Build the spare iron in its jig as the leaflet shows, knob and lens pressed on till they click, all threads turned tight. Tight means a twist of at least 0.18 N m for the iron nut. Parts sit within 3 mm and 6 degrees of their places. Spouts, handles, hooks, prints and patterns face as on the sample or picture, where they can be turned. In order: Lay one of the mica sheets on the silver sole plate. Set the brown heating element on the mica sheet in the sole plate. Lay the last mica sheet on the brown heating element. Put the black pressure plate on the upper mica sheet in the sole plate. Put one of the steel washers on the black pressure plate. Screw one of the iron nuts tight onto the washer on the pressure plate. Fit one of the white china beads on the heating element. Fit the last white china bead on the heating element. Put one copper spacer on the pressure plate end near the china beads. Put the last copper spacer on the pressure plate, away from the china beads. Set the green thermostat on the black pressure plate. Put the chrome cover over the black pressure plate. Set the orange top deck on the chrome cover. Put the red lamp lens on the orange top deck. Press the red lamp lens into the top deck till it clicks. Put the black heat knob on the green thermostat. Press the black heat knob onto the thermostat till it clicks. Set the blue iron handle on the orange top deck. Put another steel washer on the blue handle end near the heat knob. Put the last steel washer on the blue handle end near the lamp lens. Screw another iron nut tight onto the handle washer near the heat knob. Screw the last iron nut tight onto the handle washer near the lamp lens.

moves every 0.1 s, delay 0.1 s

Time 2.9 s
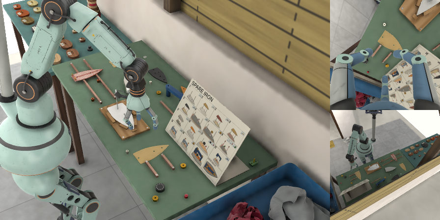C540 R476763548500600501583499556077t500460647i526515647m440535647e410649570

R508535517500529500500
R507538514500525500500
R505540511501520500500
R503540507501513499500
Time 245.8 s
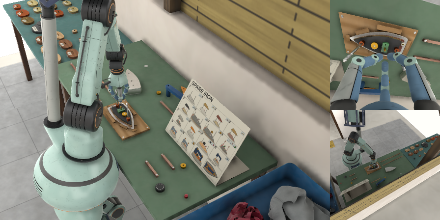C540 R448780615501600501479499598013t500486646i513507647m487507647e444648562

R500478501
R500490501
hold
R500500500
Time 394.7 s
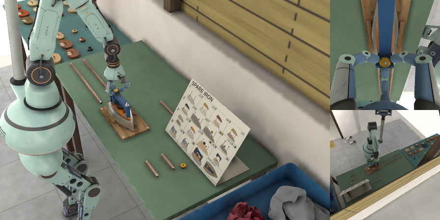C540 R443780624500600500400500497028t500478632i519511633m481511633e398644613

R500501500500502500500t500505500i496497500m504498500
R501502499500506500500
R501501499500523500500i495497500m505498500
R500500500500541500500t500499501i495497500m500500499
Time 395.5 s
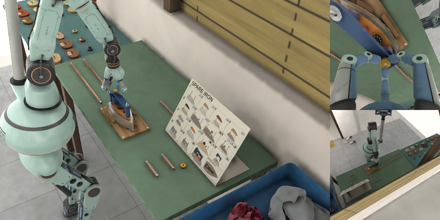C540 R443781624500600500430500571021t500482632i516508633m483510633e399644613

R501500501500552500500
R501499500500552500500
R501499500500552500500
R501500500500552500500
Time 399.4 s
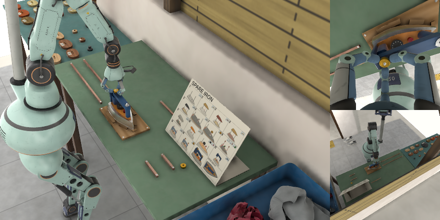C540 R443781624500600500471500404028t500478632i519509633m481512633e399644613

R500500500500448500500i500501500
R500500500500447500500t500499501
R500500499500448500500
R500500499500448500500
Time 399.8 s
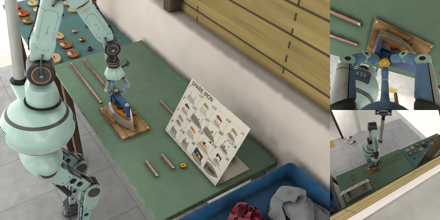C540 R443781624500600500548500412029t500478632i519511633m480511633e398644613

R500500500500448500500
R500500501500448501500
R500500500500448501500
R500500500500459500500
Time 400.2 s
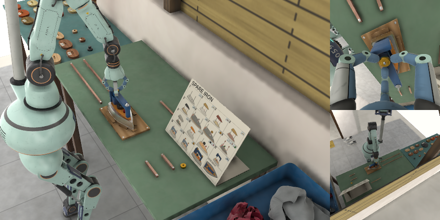C540 R443781624499600500598501481029t500477633i519511633m480511633e399644613

R500500500500480500500
hold
hold
R499501500500502500500t500505500i495498500m505498500
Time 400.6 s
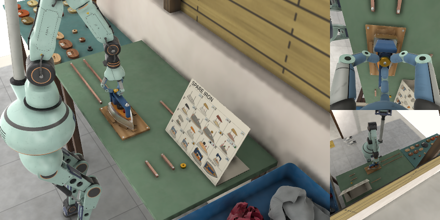C540 R443781624499600500600501509029t500477633i519511633m480511633e399644613

R499501501500506500500
R499500501500523500500t500505500i495497500m505498500
R500500500500542500500t500501500i500500499m501500500
R500500500500551500500t500502497i495497496m505496496
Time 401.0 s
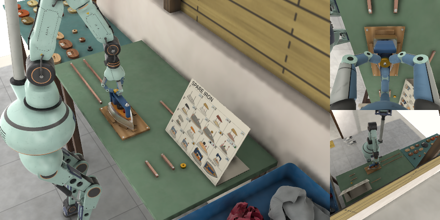C540 R443781624499600500600501493022t500481633i516509633m483510633e399644613

R500500500500552500500t500505496i490495493m510493493
R500500500500552500500t500508494i486493491m513491490
R500500500500552500500i486494491m512492491
R500499500500552499500i487495492
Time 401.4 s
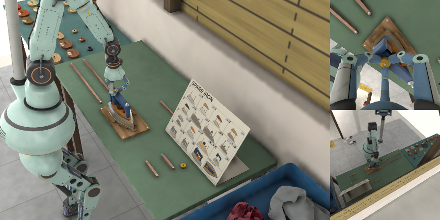C540 R443781624499600500566501425020t500482632i516508632m485509632e399644613

R500499500500551499500t500507496
R500499500500552500500
R500499500500553500500i487496492
R500499500500553500500
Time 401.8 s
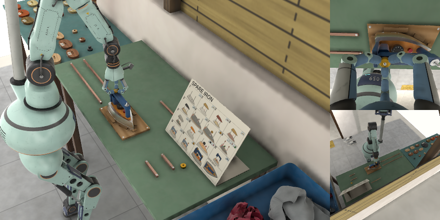C540 R443781624500600500494500400019t500482632i516508632m485509632e399644613

R499499500500552500500
R499499500500552500500
R500499500500549500500t500506497i488497494m510494493
R500499500500531500500t500504498i490498495m508495495
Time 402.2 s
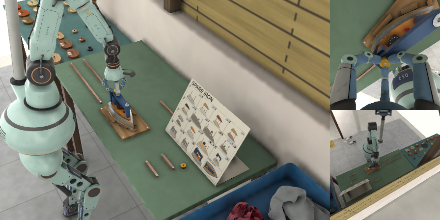C540 R443781624500600500425500434020t500482632i516508632m485509632e399644613

hold
Rt500505497i489498494m508493494
Rt500506496i488497493m509492493
Rt500505497i490497495m507494495
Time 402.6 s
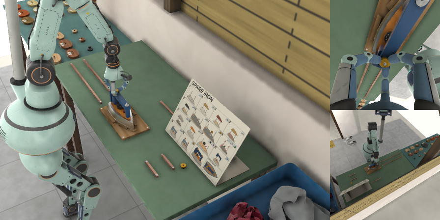C540 R443781625500600500410500456020t500482632i516508632m485509632e399644613

Rt500502499i497499498m503498498
Rt500499500i501500500m499501500
R500499500500499500500t500497500i503502500m497502500
R500500500500495500500t500496500
R500500500500475500500
R500500500500454500500t500499500i501501500m498501500
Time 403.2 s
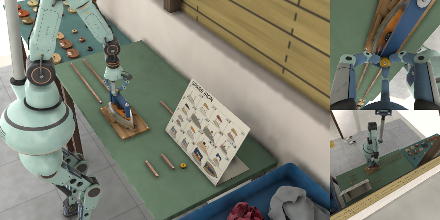C540 R443781625500600500412500453025t500479632i519509633m483511633e399644613

R500500500500444500500i501501500
R500500499500446500500i500501500m499500500
R500500499500467500500i500501500
R500500500500488500500i500501500
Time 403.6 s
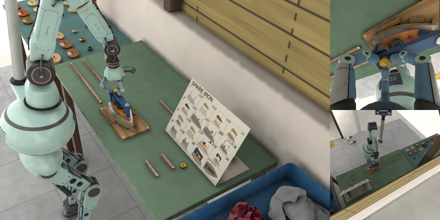C540 R443781624500600500473500404028t500478632i520510633m481512633e399644613

hold
hold
R500501501500501500500t500505500i495498500m504497500
hold
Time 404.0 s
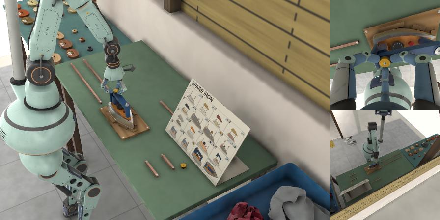C540 R443781624500600500477500403028t500478632i520511633m481512633e399644613

R501501501500501500500m504497500
R501500501500503500500t500502499i495497497m505497497
R500500500500512500500t500509493i486491488m515491488
R500501500500521500500t500515489i478487480m522487480
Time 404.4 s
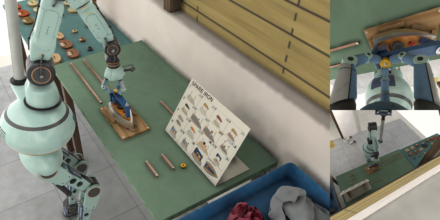C540 R443781625500600500475500403022t500482632i516510633m483510633e399645614

R500500500500525500500i479489482m520488482
R500499501500525500500t500513491i480490484m518488484
R500499500500525500500i480491485m517489485
R500500500500525500500t500511492i481492486m516489486
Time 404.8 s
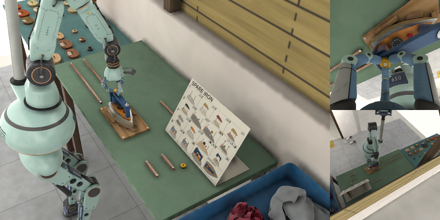C540 R443781625500600500444500417019t500483631i517508632m485510632e399645614

R500500500500525500500t500511493i482492487m516490487
R500499500500524500500t500510493m515490488
R500499500500515500500i483493488
Ri482494488m513489489
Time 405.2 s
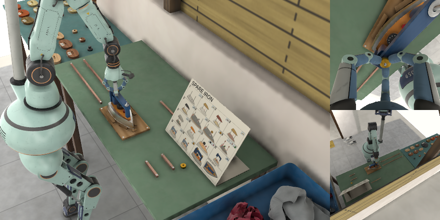C540 R443781625500600500418500443020t500483631i517507632m486510632e399645614

Rt500509494i482495489
Ri482496489m511489490
hold
Ri483497489
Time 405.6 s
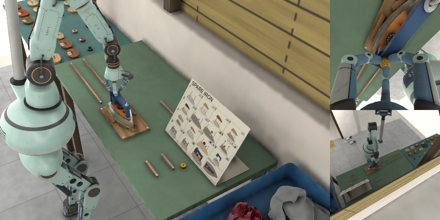C540 R443781625500600500415500447020t500483631i517507632m486511632e399645614

Rt500505497i491498495m506494495
R500499500t500499500i500499500m501500500
R500498500500500500500t500498500i502501500m498501500
R500498500500499500500t500496500i503502500m497502500
R500499500500486500500
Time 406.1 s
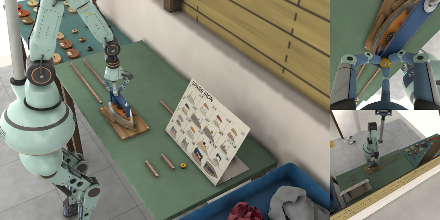C540 R443781625500600500416500446022t500481632i519507633m485512632e399644614

R500500500500464500500
R500500500500448500500i500501500m498500500
R500500500500443501500i499502500
R500500500500455501500t500499501m498499501
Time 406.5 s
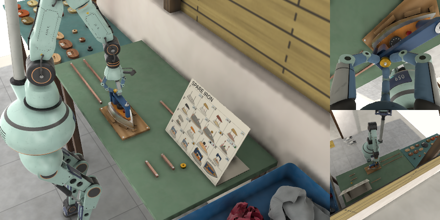C540 R443781625500600500449500414027t500479632i520509632m483513632e398644613

R500501500500478500500
hold
R500500500i500501500
hold
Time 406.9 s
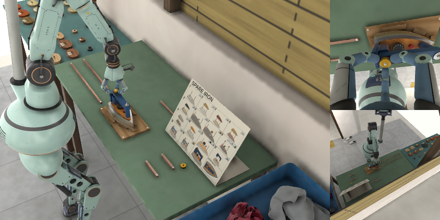C540 R443781625500600500488500401029t500478633i519511632m481512633e399644614

Rt500505500i496498500m504497500
R500501500
R500501500500501500500t500505500i496498500m504497500
Rt500500499i498499499m503498498
R500500500500507500500t500507495i489494492m512493491
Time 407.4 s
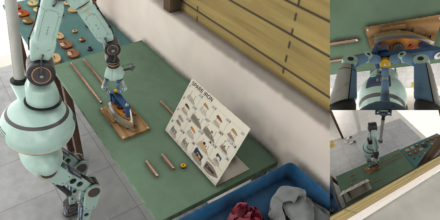C540 R443781625500600500487500401022t500482633i517509633m483510633e399645614

R500500500500517500500t500513490i481489484m520489483
R500500500500523500500t500515490i479489483m521488482
R500500500500525500500t500514491m519488484
R500500500500526500500t500513491i479492485m517487485
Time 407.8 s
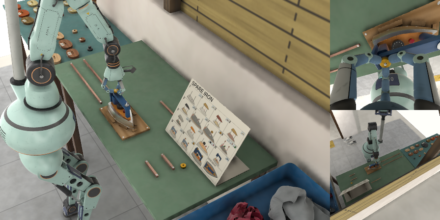C540 R443781625500600500462500408020t500483631i518507631m486510632e399645614

R501500500500526500500t500512492i479493486m515487486
R500500500500525500500i480494487m514488487
R500500500500525500500t500511492i481495487m514488488
R500500500500520500500t500511493i481496488m513487489
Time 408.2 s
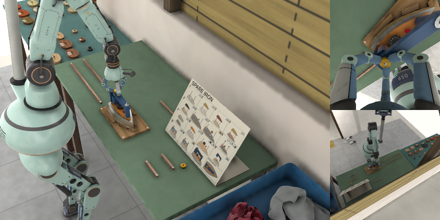C540 R443781625500600500430500429020t500483632i518506632m487511632e399645614

Rt500510493m512487489
R500500500500503500500i481497488m511486489
Rm510485489
hold
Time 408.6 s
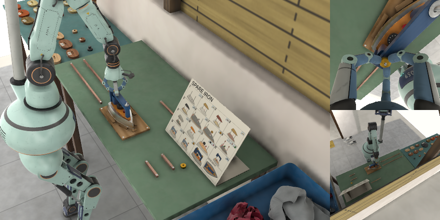C540 R443781625500600500421500439020t500482632i517507631m487512632e399645614

R500499500500500500500t500505497i490498495m506493495
Rt500501500i500499500m501500500
R501498500500499500500t500498500i503500500m498501500
Rt500497500i504501500m497502500
R500500500500487500500
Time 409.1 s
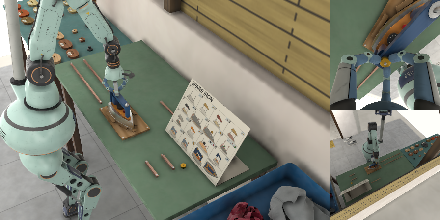C540 R443781625500600500422500438023t500481632i519507632m486513632e399644613

R500500500500464500500i501500500
R500500500500447500500t500499500m498500500
R500500500500443500500i499502500m497499500
R500500500500456500500m497498500
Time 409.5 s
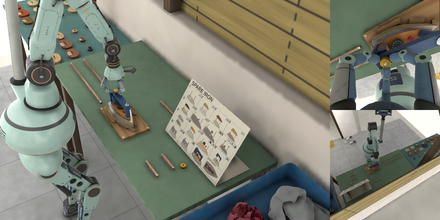C540 R443781625500600500469500405027t500479632i521508632m484514632e399644613

R500500500500479500500t500499501i499502501m498498501
Ri500502501
Ri500501501m499499501
hold
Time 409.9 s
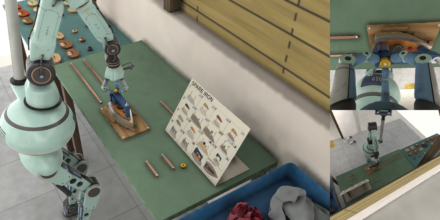C540 R443781625500600500498500400029t500478633i520511633m481512633e399644613

Rt500505500i495498500m504497500
R500501500
R500502500500501500500t500505500i495498500m505497500
Rt500501499i497499498m503498498
R500501500500507500500t500507494i488494491m512493491
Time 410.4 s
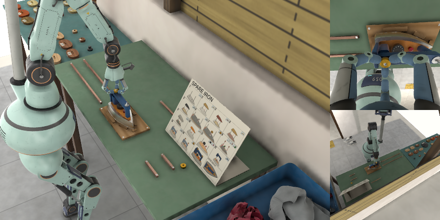C540 R443781625500600500497500400021t500482633i517509633m484510633e399645614

R500501500500517500500t500513490i481489483m519489483
R500500500500523500500t500515490i479488482m521488482
R500499500500525500500i479489483m519487483
R500499500500526500500t500514490
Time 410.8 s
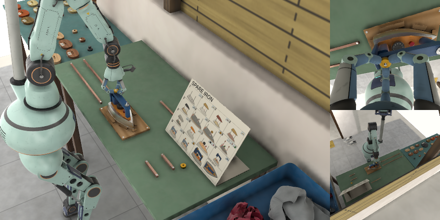C540 R443781625500600500471500404020t500483631i517507631m486511632e399645614

R500499500500525500500i478492484m517485484
R500499500500525500500t500513491i478494485m516484485
R500499500500525500500i478496485m514483485
R500499500500520500500t500512492i477498486m513481486
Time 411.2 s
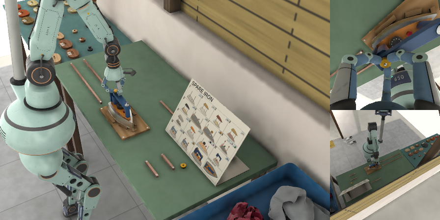C540 R443781625500600500438500422020t500483632i518503631m488514632e399645614

R500500500500510500500i478500487m512481487
Rt500511492i478502487m511481487
Rt500510493i478503488m511483488
hold
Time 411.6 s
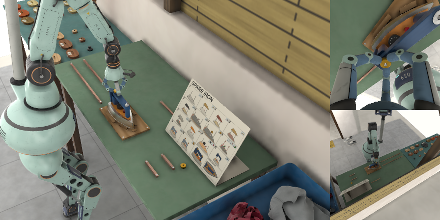C540 R443781625500600500428500430020t500483631i519503631m486511632e399645614

R499499500t500505497i489498494m508492494
Rt500501500i499500500m502500500
R499498500500500500500t500498500i502501500m499502500
R500498500500499500500t500496500i503502500m497503500
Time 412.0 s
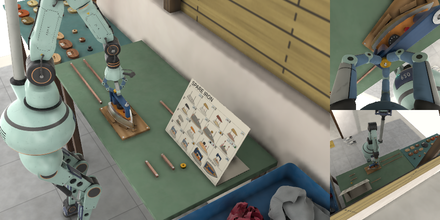C540 R443781625500600500428500430021t500483632i519502632m486511632e399645614

R500499499501488500500
R500500499501466500500
R500500500500449500500t500499500i500504500m498500500
R501500501500443500500i499505501m498498501
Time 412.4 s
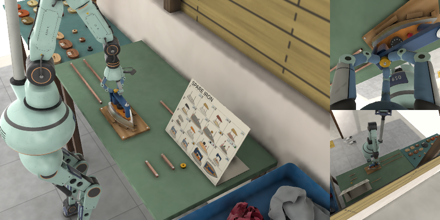C540 R443781625500600500456500410027t500479632i522504632m483514632e399644613

R501500500500454500500t500499501i498505501
R500500500500476500500i499504501
Ri499503500m499499500
R500500500
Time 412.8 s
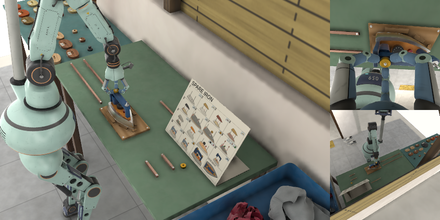C540 R443781625499600500509500400028t500478633i520510633m481512633e399644613

hold
Rt500505500i496498500m504497500
R500501500
Rt500505500i496498500m504497500
R500501500500501500500t500499500i499500500m501500500
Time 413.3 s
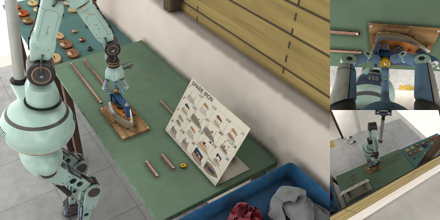C540 R443781625499600500508500400023t500481633i517510633m483510633e399644613

Rt500507495i489494493m511494492
R500501500500501500500t500515489i479488483m521488482
R500500500500506500500t500519485i475486476m526485475
R500500500500515500500t500515489i478488481m522487481
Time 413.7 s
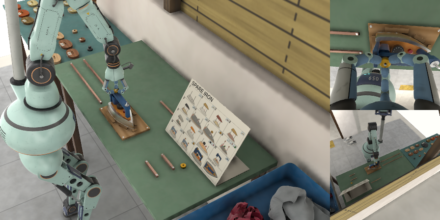C540 R443781625499600500507500400019t500483631i516509632m484509632e399645614

R500500500500522500500t500513492i481490485m519489485
R501500500500525500500t500514490i479490483m519487483
R501500500500526500500t500515489i477491482m519486482
R501500500500526500500t500514490i477493483m517485484
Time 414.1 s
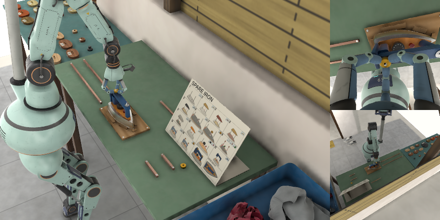C540 R443781625500600500478500402020t500483632i518506632m487511632e399645614

R501500500500526500500i477495484m516484484
R501500500500525500500t500513491i477496485m514482485
R500500500500521500500i478498486
R500500500500511500500t500512492i478500487m512480486
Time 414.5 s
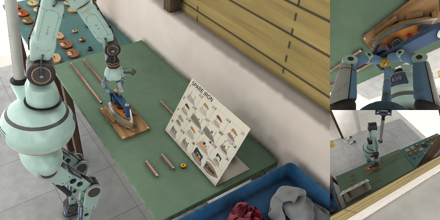C540 R443781625500600500440500420020t500483632i518503631m488515632e399645614

Ri478501487m511479486
Ri478502487m510478486
Rt500511492
Rt500507496i487500494m509490493
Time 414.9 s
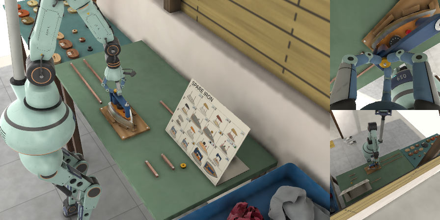C540 R443781625499600500436500423020t500483632i518504631m488515632e399645614

R500499501t500501500i500498500m502499500
R500499501500500499500t500498500i503498500m499502500
R500499500500499499500t500496500i505500500m497502500
R500499500500488500500
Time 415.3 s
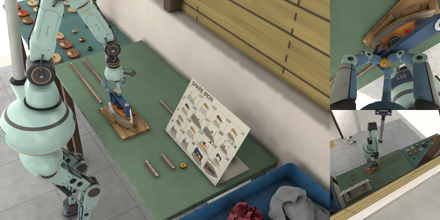C540 R443781625500600500436500423021t500482632i518505632m488515633e399644613

R500500500500466500500
R500500500500449500500t500499500i500503500m497498500
R500500500500444500500t500499500i499504500m497497500
R500500500500453500500m497496500
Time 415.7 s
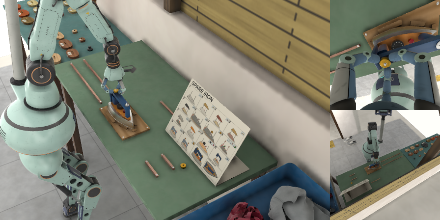C540 R443781625500600500486500401028t500479632i521507632m484515632e399644613

R500500500500475500500i499503500m497497500
hold
hold
R500501500t500505500i496499500m504497500
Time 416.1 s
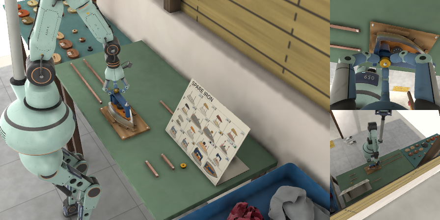C540 R443781625500600500519500402028t500478632i520510632m481512632e399644613

R500502500500501500500
Ri496498500
R500500500500503500500t500499500i498499500m500499500
R500500500500512500500t500507495i489494493m512493492
